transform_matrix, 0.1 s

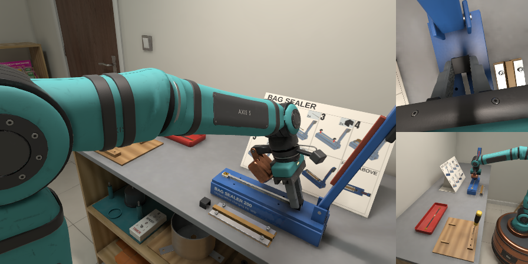R 538 -351 83, -11 -35 -93, -96 29 0, 25. Base. Camera -42 -281 518, 85 32 -42, 36 -93 2
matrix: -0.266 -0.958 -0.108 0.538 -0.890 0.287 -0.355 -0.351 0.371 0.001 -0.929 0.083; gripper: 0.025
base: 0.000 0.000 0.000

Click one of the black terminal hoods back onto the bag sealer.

matrix: -0.266 -0.958 -0.107 0.538 -0.889 0.287 -0.356 -0.351 0.372 0.000 -0.928 0.080; gripper: 0.000
